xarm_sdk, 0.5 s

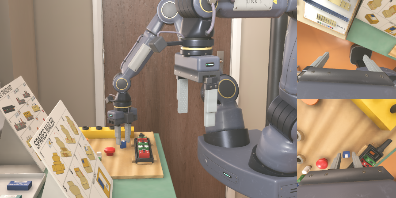R 378 -365 42, 0 0 -100, -92 -40 0, 34. L 449 369 317, 0 0 -100, 0 -100 0, 110. Base. Camera 841 1131 523, -35 -92 -20, -93 36 0
right.set_servo_cartesian([377.5, -364.7, 41.7, -180.0, 0.3, -66.6])
right.set_gripper_position(266)
left.set_servo_cartesian([449.4, 368.8, 317.4, 180.0, 0.1, 0.0])
left.set_gripper_position(850)
base.move(0.0, 0.0, 0.0)

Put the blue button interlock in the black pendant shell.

right.set_servo_cartesian([377.6, -364.6, 40.9, -180.0, 0.3, -66.0])
right.set_gripper_position(3)
left.set_servo_cartesian([449.5, 368.7, 317.4, 179.9, 0.2, 0.0])
base.move(-0.2, -0.1, 0.0)
